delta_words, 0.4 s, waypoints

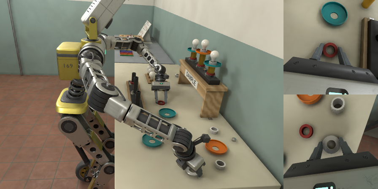R 240 602 629, 41 86 31, 60 1 -80, 53. L 161 602 1182, 7 77 -64, -99 0 -11, 46. Base. Camera 618, 3 43 90, 100 -7 0

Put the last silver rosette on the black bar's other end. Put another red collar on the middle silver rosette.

R left 1 up 35 away 31 ccw 6 close 14 L left 19 up 47 away 7 close 18 B500500500
